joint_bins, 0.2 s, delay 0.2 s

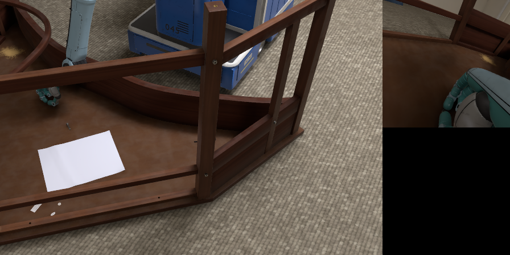R joints 24 89 52 22 71 -33 -4, 806 -358 19, 24 -6 -97, -4 -100 5, 0, tips 21 41 128, 22 65 130, 8 52 80, -12 49 72, -25 48 65. Camera 1666 824 1287, -60 -34 -72, -51 86 2

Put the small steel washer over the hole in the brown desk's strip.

128 117 136 133 126 127 131 0 128 128 128 128 129 129 128 128 127 128 128 128 128 128 128
